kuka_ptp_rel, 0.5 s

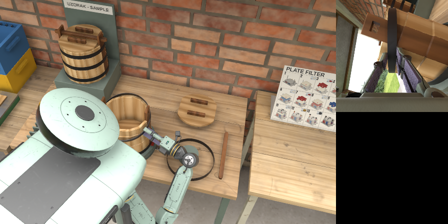R joints 104 33 -81 132 -47 81 19, 520 48 190, 3 100 9, 33 7 -94, 22. Torso joints 617. Base. Camera -245 -530 1423, 56 35 -75, 55 -83 3

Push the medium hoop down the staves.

PTP_REL {A1 -1.08, A2 1.19, A3 0.84, A4 -0.04, A5 1.60, A6 -1.00, A7 2.56}
GRIP(0.0)
